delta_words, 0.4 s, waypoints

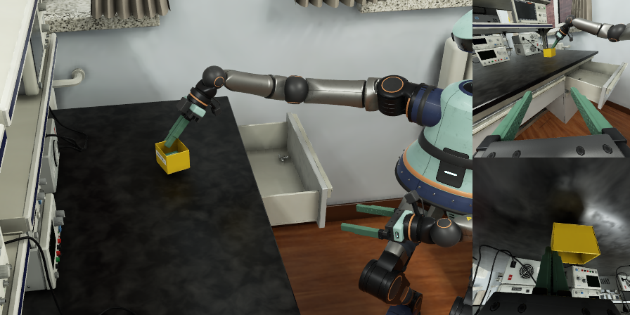R -197 1027 1669, -59 74 -33, 48 -1 -88, 1. L 291 1042 1336, -83 21 52, 54 1 84, 80. Camera 1306, 0 54 84, 100 0 0

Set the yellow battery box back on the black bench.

R left 17 down 24 away 9 cw 2 close 1 L right 0 tipaway 0
